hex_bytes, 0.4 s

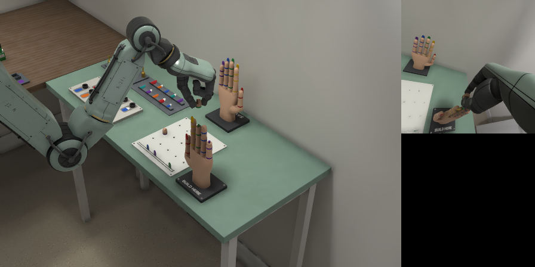R -6 796 1195, 6 100 1, 97 -6 22, 2, tips 20 42 149, 21 72 150, 9 54 76, -13 52 67. Base. Camera 1066, 0 60 80, 100 0 0

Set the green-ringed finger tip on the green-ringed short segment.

6E57C09A67D6813632FFF800800800800800800800800800800800800800800800
